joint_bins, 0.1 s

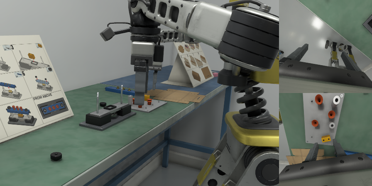R joints 69 78 -74 132 -97 89 -34, 316 -292 66, 0 0 -100, 100 -5 0, 48. L joints 89 79 -73 133 101 -102 55, 301 292 166, 0 0 -100, 0 -100 0, 110. Torso joints 404. Base. Camera 255 1020 331, 7 -97 -22, -100 -8 5

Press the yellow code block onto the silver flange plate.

123 127 125 126 122 123 127 111 128 128 128 128 128 128 128 255 128 128 128 128
